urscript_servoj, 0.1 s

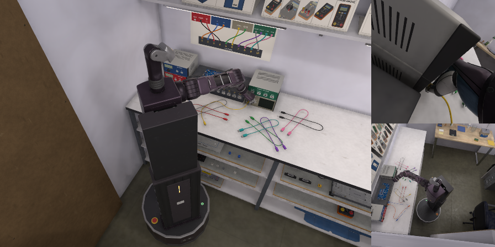R joints 49 73 -103 54 -113 55 -37, 264 -662 851, 13 -13 -98, -70 -71 0, 6, tips 12 27 105, 18 47 106, 0 45 106, -11 39 102, -23 40 92. Torso joints 780. Base. Camera -822 146 2125, 62 -19 -76, -33 -94 -3
servoj([0.8500, 1.2717, -1.7890, 0.9463, -1.9715, 0.9600, -0.6436])
rq_move(234)
set_thumb([0.012, 0.027, 0.105])
set_index([0.018, 0.047, 0.106])
set_middle([0.000, 0.045, 0.106])
set_ring([-0.011, 0.039, 0.102])
set_little([-0.023, 0.040, 0.092])
set_torso([0.780])
set_base([0.000, 0.000, 0.0000])

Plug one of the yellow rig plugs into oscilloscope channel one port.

servoj([0.8456, 1.2508, -1.7838, 0.8963, -1.9542, 0.9464, -0.6695])
rq_move(255)
set_thumb([0.018, 0.066, 0.084])
set_index([0.016, 0.024, 0.095])
set_middle([0.004, 0.033, 0.099])
set_ring([-0.010, 0.034, 0.100])
set_base([0.000, 0.000, 0.0002])
